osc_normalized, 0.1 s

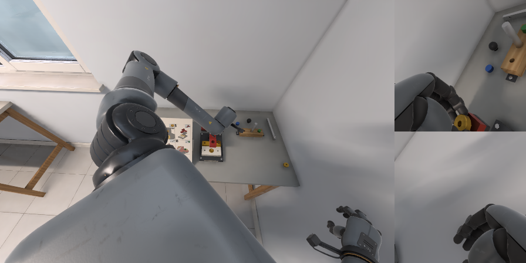R 468 -237 1005, 48 0 -88, 88 0 48, 36, tips 17 20 123, 26 73 125, 6 73 124, -13 40 66. L 508 324 928, -8 18 -98, -91 -42 0, 19, tips 17 -29 123, 25 -65 124, 6 -64 124, -13 -40 60. Base. Head 50 55. Camera 96 55 1535, 37 44 -82, 77 -64 0

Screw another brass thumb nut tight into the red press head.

[0.000, 0.000, 0.000, 0.000, 0.000, 0.000, 0.25, 0.000, 0.000, 0.000, 0.000, 0.000, 0.000, 0.000, 0.000, 0.000, 0.000, 0.000, 0.000, 0.000, 0.000, 0.000, -0.002, -0.005, -0.266, 0.92, -0.004, 0.022, 0.010, 0.003, -0.011, 0.004, 0.000, -0.010, 0.003, 0.000, 0.000, 0.000, 0.000, 0.000, 0.000, 0.000, 0.000]
